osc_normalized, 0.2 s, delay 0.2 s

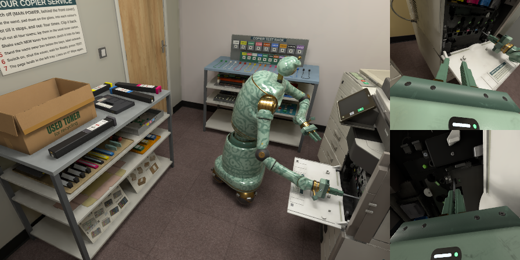R 676 -450 598, 100 0 -2, -2 0 -100, 4. L 529 -9 675, 73 -59 -35, -63 -78 0, 28. Base. Camera 330 -1739 1629, -36 79 -50, 91 41 0

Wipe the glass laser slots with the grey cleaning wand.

[-0.120, -0.002, 0.001, 0.000, 0.000, 0.000, 1.00, 0.000, 0.000, 0.000, 0.000, 0.000, 0.000, 0.50, 0.000, 0.000, 0.000]
